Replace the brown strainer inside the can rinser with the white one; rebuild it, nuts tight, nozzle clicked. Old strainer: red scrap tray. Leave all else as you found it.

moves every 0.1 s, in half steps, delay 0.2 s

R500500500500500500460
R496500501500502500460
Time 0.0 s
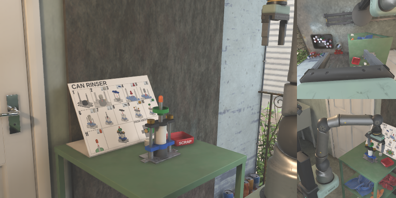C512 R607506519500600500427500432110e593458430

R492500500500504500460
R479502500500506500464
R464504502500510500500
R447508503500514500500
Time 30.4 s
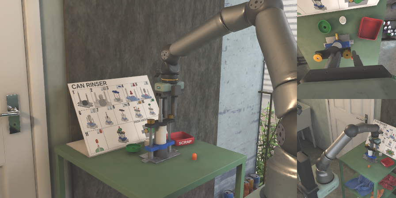C512 R519574532500600500576500565036e582480477

R500502500500586500500
R498500499500602500500
R500500500500606500500
R502500501500608500500
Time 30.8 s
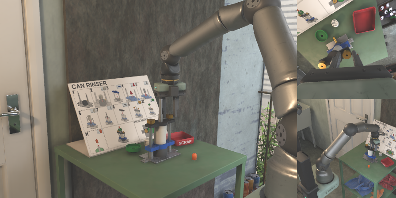C512 R519574532500600500597500526036e579479475

R500500500500608500500
R500500500500608500500
R500500500500608500500
R500500500500608500500
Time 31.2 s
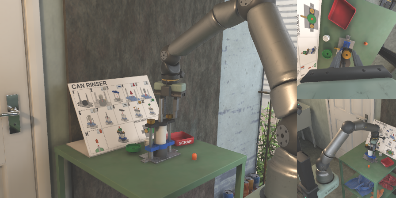C512 R519574532500600500584500446036e574477471

R500500500500608500500
R500500500500608500500
R502500501500608500500
R500500500500608500500
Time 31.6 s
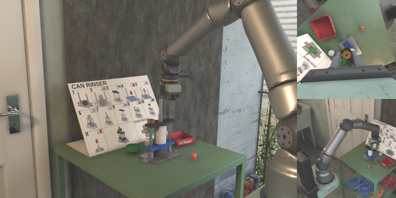C512 R519574532500600500517500401036e568475467

R500500500500608500500
R500500500500608500500
R500500500498608499500
R500502500498608499500
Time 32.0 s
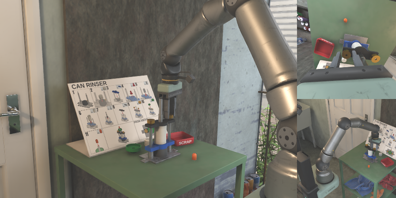C512 R519574532500600500438500421036e563474464

R500502500500608500500
R500500500500608500500
R500500500500608500500e484502489
R500500500500608500500
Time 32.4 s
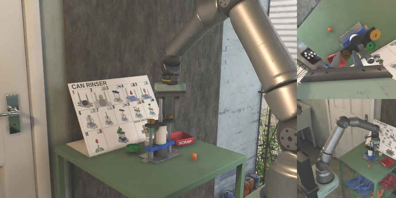C512 R519575532500600500400500493036e558474461

R502500501500608500500
R500500500500608500500
R500500500500608500500
R500500500500608500500
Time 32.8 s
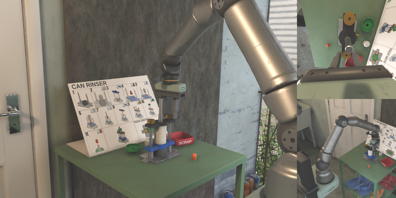C512 R520575532500600500428500569036e554475459

R500502500500608500500
R500502500500608500500
R500500500500608500500
R500500500500608500500
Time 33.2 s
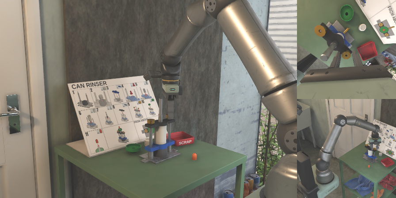C512 R520575532500600500502500600036e549476456

R502500501500608500500
R502500501500606500500
R500502500500598500500
R500500500500560500500
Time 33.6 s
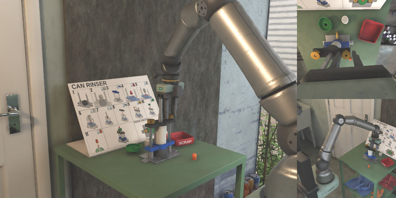C512 R520575532500600500576500565036e543478453

R500500500500520500500
hold
hold
R500500500501500498464
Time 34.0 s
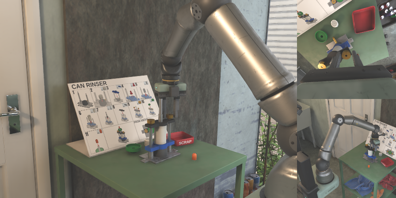C512 R520575532499600500594500533036e539479451

hold
R502500501500500500500
hold
R502500501500474500500
R502500501500430500500
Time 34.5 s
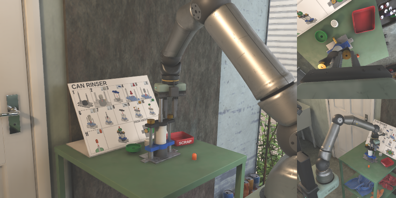C512 R520575532500600500594500533026e539479451

R502498501500402500500
R502498501500394500500
R502498501500392500500
R502498501500390500500
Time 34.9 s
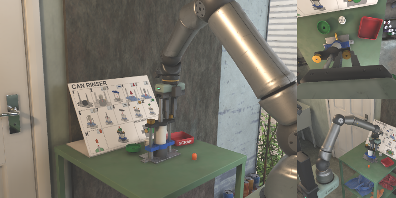C512 R519575532500600500563500578026e544477454

R502496501500390500500
R502496501500392500500
R501496502500392500500
R501496502500390500500
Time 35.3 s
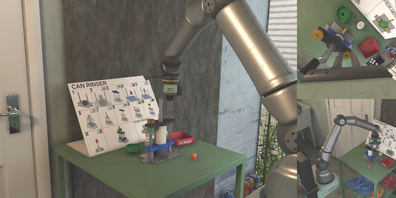C512 R519575532500600500495500600026e548476456

R501494502500392500500
R501494502500392500500
R501494502502416501500
R501494502502460501500
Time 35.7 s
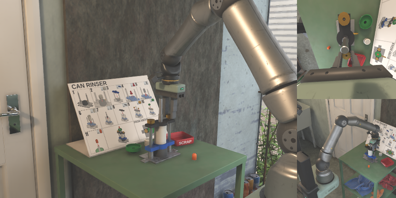C512 R519575532500600500423500564026e553475459

hold
hold
R501494502500454500500
R501494502500408500500
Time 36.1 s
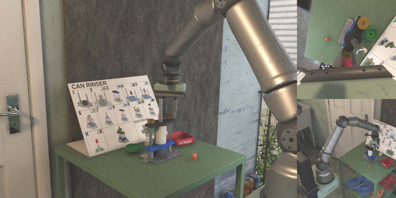C512 R520575532500600500405500530026e556475460

R501494502502394501500
R501494502502392501500
R501494502500392500500
R501494502500392500500
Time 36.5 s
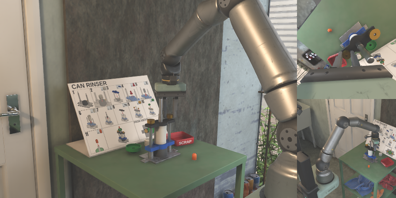C512 R520575532500600500403500476026e559475461

R501494502502392501500
R501494502500392500500
R501494502500392500500
R501494502502400501500
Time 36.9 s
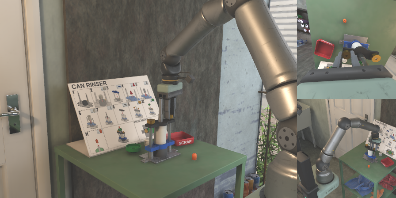C512 R520575532500600500453500412025e564475464

R501494502500438500500
R501494502500478500500
hold
hold
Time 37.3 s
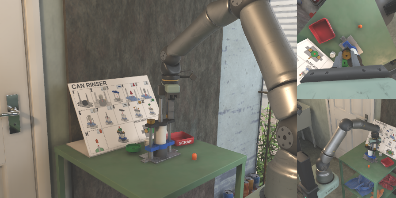C512 R520574532500600500519499402025e567475467

R500496500
R500490500
R500478500500504500500
R504472501500508500500
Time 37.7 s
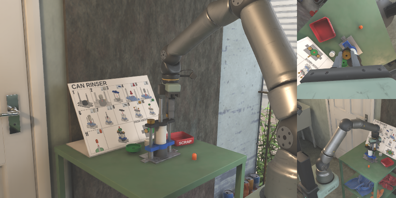C512 R520574532500600500521500402025e568475467

R518478501500516500500
R535490500500526500500
R560506501500534500500
R578524504500538500500
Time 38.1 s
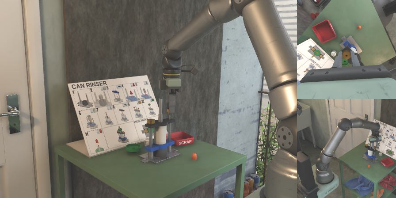C512 R521569532500600500514500401025e569473464

R580548505500540500500
R566568503500540500500
R541586502500540500500
R518596501500540500500
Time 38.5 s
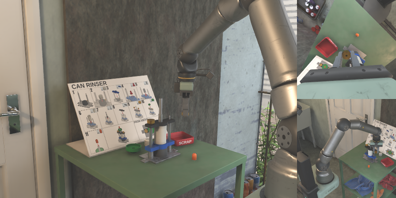C512 R539576533500600500482500402025e574472464

R504596499500540500500
R500588500500538500500
R502570501501534498500
R500552500500528500500
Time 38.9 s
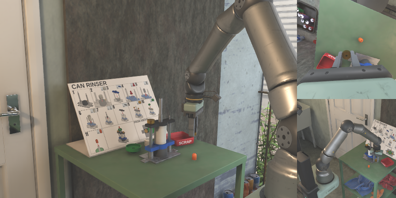C512 R542595533500600500456500410025e571477470

R499534498500518500500
R500522500500508500500
R500514500
R502510501
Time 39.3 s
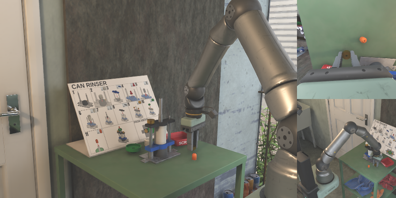C512 R543608533500600500437500422025e566483476

hold
R500502500500500500500
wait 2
R500504500500500500512
hold
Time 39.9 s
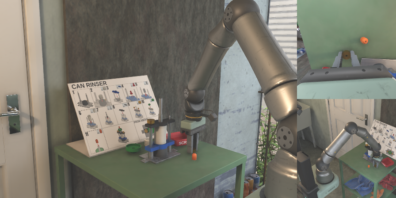C512 R543609533500600500437500422025e566484477

hold
hold
R500496500500502500500
R500494500500508500500
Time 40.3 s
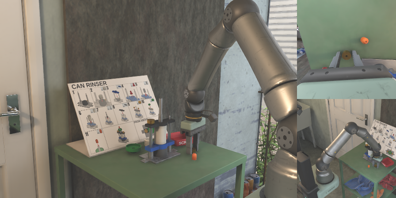C512 R543610533500600500437500422037e566484477

R500488500500518500500
R498478499500530500500
R498466499500540500500
R500454500500550500500
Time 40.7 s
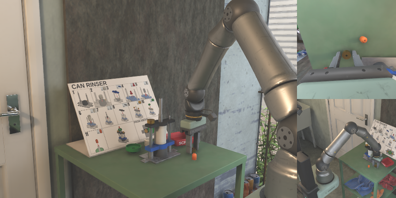C512 R543609533500600500432500427037e565483476

R500442500500556500500
R496428499500558500500
R491418495500560500500
R485412494500562500500
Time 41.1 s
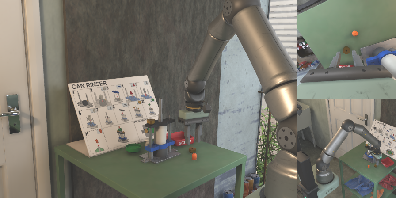C512 R543599533500600500410500457037e564478470

R478408491500564500500
R470408487498566499500
R465408484498566499500
R463408485500568500500
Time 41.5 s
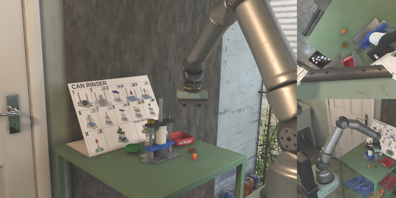C512 R538577531500600500400500510037e562470456

R463408485500570500500
R463408483500570500500
R459408482500570500500
R454410480500570500500
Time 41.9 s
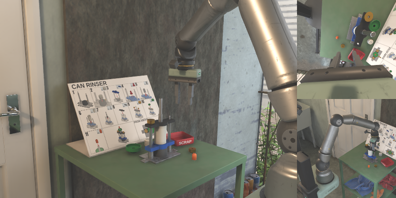C512 R531558528500600500415500553037e562467449

R440428476498570499500
R424456467498570499500
R415492462500570500500
R419526464500570500500
